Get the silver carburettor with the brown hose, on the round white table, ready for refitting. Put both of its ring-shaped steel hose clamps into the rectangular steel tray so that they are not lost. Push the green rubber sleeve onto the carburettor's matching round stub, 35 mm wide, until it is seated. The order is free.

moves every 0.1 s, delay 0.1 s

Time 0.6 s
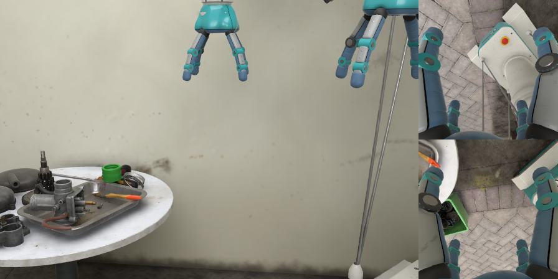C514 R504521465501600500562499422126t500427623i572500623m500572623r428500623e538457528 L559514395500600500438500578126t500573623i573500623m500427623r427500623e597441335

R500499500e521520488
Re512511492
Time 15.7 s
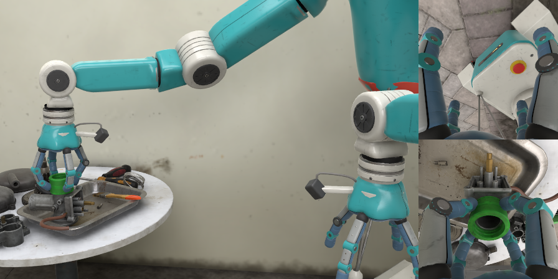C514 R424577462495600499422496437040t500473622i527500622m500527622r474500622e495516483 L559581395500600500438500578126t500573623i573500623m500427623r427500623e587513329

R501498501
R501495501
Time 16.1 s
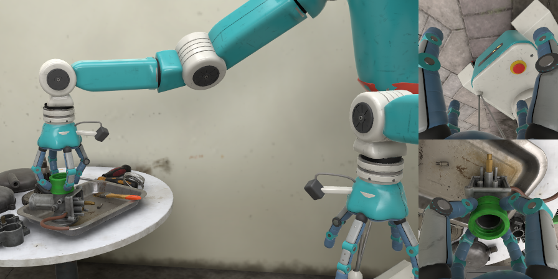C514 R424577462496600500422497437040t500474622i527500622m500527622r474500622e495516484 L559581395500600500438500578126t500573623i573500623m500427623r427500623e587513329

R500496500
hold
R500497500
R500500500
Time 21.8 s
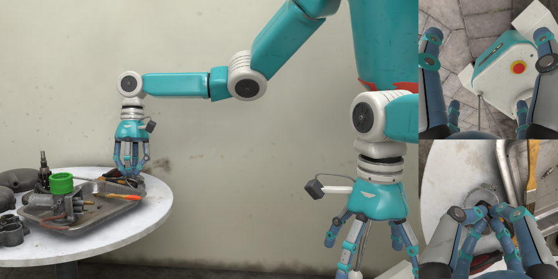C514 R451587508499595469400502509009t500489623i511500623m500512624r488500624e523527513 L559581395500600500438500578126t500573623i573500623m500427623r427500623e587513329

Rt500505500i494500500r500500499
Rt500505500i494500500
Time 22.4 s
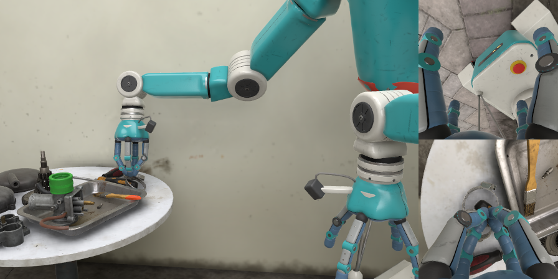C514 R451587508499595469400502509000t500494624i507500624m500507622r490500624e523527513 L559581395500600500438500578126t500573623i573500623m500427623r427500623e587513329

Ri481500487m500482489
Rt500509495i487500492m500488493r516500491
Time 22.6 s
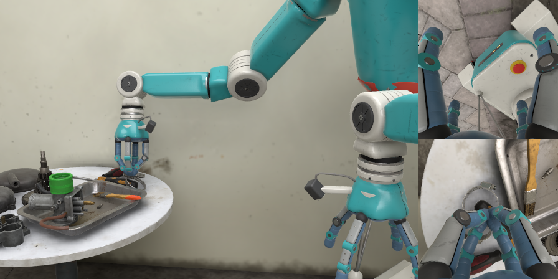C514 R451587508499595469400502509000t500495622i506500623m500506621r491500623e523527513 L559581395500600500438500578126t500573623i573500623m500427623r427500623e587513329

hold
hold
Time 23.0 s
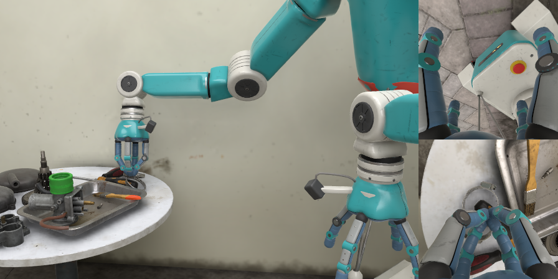C514 R451587508499595469400502509000t500494623i507500623m500505622r490500623e523527513 L559581395500600500438500578126t500573623i573500623m500427623r427500623e587513329

R500475499
R500472496
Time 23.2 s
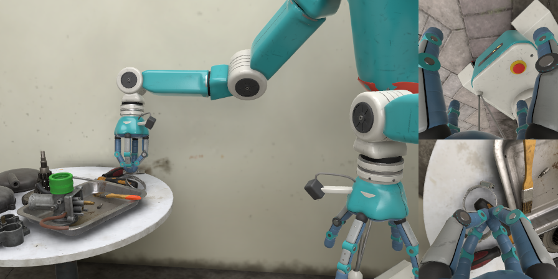C514 R451583509499595469400502509000t500495623i507500623m500505621r491500623e523527514 L559581395500600500438500578126t500573623i573500623m500427623r427500623e587513329

R500476496
R500483497
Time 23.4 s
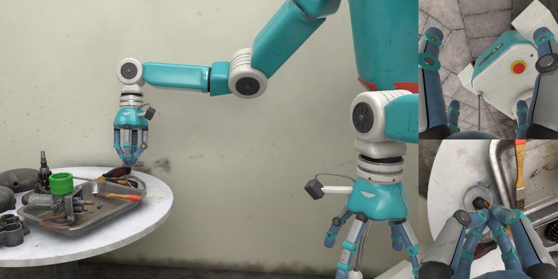C514 R451577508499595469400502509000t500495623i507500623m500505621r491500623e523526516 L559581395500600500438500578126t500573623i573500623m500427623r427500623e587513329

R499490498
hold
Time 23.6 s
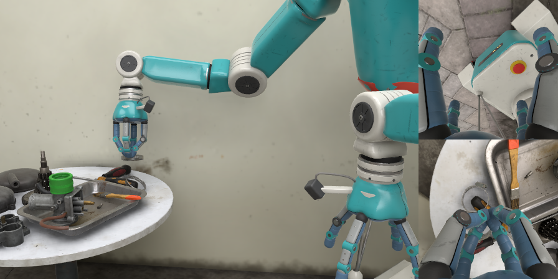C514 R451574507499595469400502509000t500495623i507500623m500505621r491500623e523525516 L559581395500600500438500578126t500573623i573500623m500427623r427500623e587513329

hold
hold
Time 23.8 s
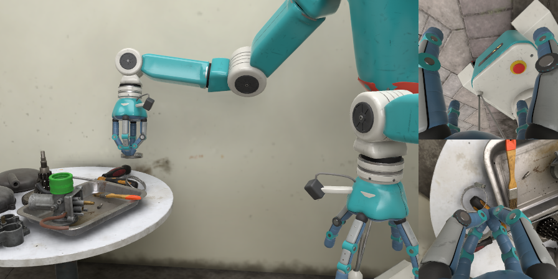C514 R451573507499595469400502509000t500495623i507500623m500505621r491500623e523525516 L559581395500600500438500578126t500573623i573500623m500427623r427500623e587513329

R498498490501499502500
R495498478502498504500
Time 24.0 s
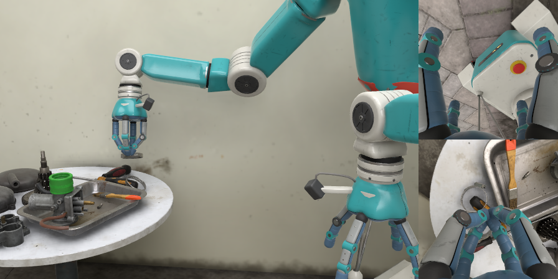C514 R451573506499595469400502509000t500495623i507500623m500505621r491500623e523525516 L559581395500600500438500578126t500573623i573500623m500427623r427500623e587513329

R492497465503497507500
R489497457505496509500
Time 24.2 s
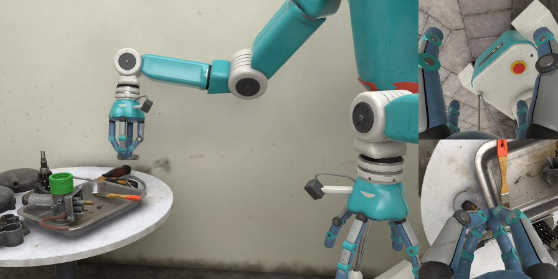C514 R449573500496596471400498507000t500495623i507500623m500505621r491500623e523526515 L559581395500600500438500578126t500573623i573500623m500427623r427500623e587513329

R487497452506495510500
R488498451505495510500
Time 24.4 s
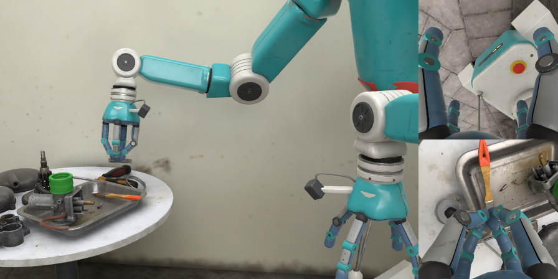C514 R446572490490596475401490503000t500495623i507500623m500505621r491500623e523529511 L559581395500600500438500578126t500573623i573500623m500427623r427500623e587513329

R489504456504496510500
R491513463504496508500
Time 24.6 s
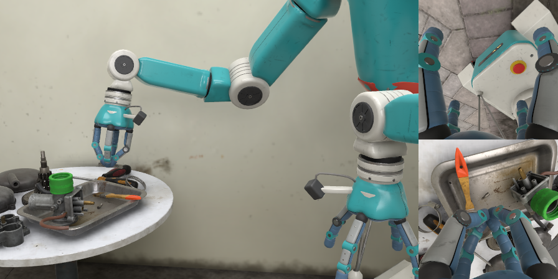C514 R443572479483596478402483499000t500495623i507500623m500505621r491500623e522531507 L559581395500600500438500578126t500573623i573500623m500427623r427500623e587513329

R495524478503497505500
R498532492
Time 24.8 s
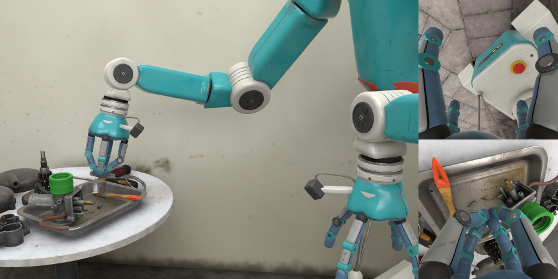C514 R441577472479596480403478495000t500495623i507500623m500505621r491500623e522533503 L559581395500600500438500578126t500573623i573500623m500427623r427500623e587513329

R501532499
R501526500
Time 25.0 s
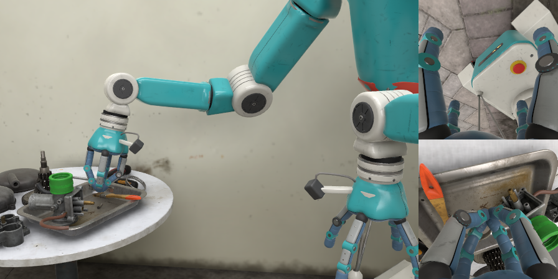C514 R441585471479596481403477495000t500495623i507500623m500505621r491500623e522534501 L559581395500600500438500578126t500573623i573500623m500427623r427500623e587513329

R500518501
R500513501
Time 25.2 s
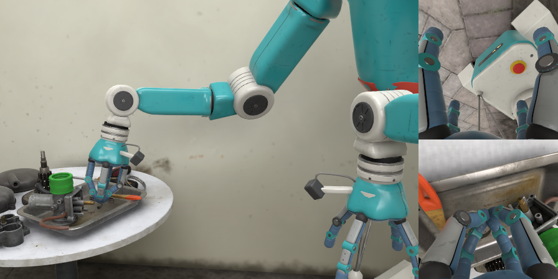C514 R441590472478596481403477495000t500495623i507500623m500505621r491500623e523535499 L559581395500600500438500578126t500573623i573500623m500427623r427500623e587513329

R500510500
R501508500t500508495
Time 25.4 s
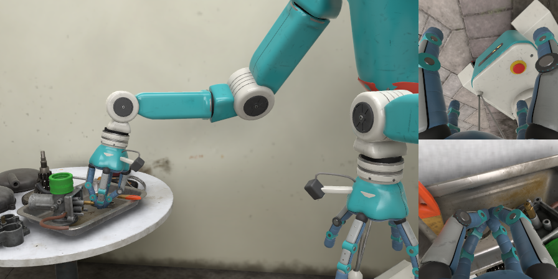C514 R441593472478596481403477495000t500495623i507500623m500505621r491500623e523536498 L559581395500600500438500578126t500573623i573500623m500427623r427500623e587513329

R501504501t500503497i491500494m500494496r510500494
Rt500495499i502500498m500505500r500500498
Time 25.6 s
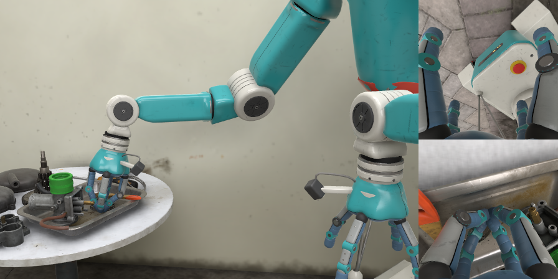C514 R441595472478596481403477495000t500495623i507500623m500504621r491500623e523536498 L559581395500600500438500578126t500573623i573500623m500427623r427500623e587513329

Rt500489501i509500500m500512502r493500500
R500498500t500488501i509500500m500513503r492500500
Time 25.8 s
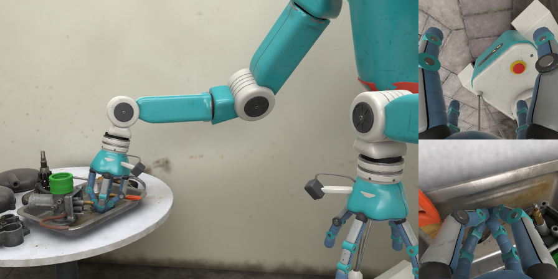C514 R442595472478596481403477495000t500493622i509500623m500505620r490500623e523536498 L559581395500600500438500578126t500573623i573500623m500427623r427500623e587513329

Rt500489502r492500501
Rt500495500r496500500
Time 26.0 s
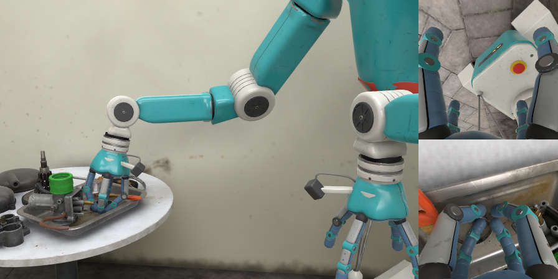C514 R441595472478596481403477495015t500485623i514500623m500514622r485500623e523536498 L559581395500600500438500578126t500573623i573500623m500427623r427500623e587513329

Rt500496500
Rt500497501
Rt500498501
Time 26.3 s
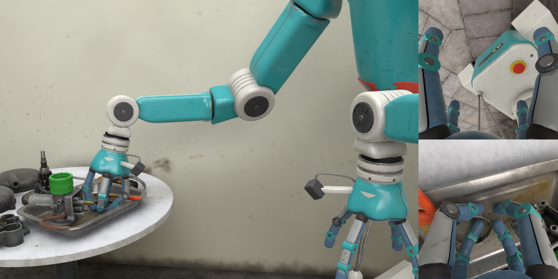C514 R441595472478596481403477495021t500482622i517500623m500517623r483500623e523536498 L559581395500600500438500578126t500573623i573500623m500427623r427500623e587513329

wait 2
R500490500e501501499
R500479500t500501501i498500500m500498500r502500500
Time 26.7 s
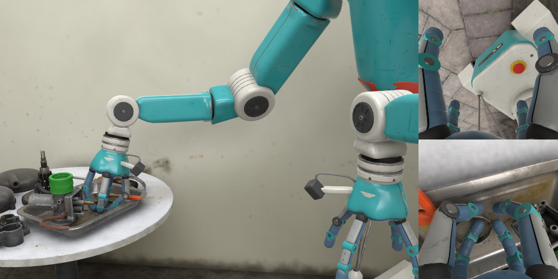C514 R441595472478596481403477495021t500482623i517500623m500517623r483500623e523536498 L559581395500600500438500578126t500573623i573500623m500427623r427500623e587513329

R501468502t500503499i495500498m500495498r504500498
R502464507t500509496i489500495m500488494r511500495
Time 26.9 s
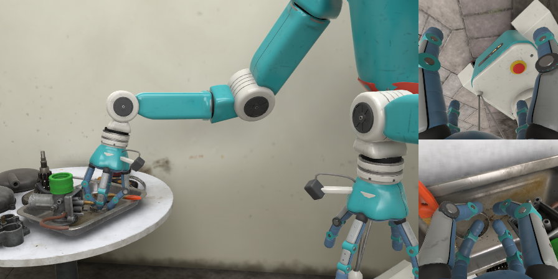C514 R441591472478596480403477495022t500481623i517500623m500517623r483500623e523536498 L559581395500600500438500578126t500573623i573500623m500427623r427500623e587513329

R505472521501496499500t500502499i498500499m500497499r502500499
R509484537502492497500t500505498i494500497m500493497r507500497
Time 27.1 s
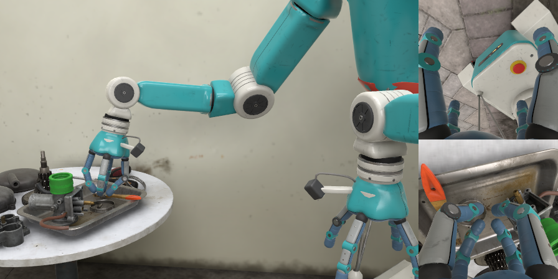C514 R442583473478596481403477495015t500485622i513500621m500513622r486500621e523535501 L559581395500600500438500578126t500573623i573500623m500427623r427500623e587513329

R511491545503490497500t500498501i503500502m500503502r497500502
R511495547503490497500t500504499i495500498m500495498r505500498
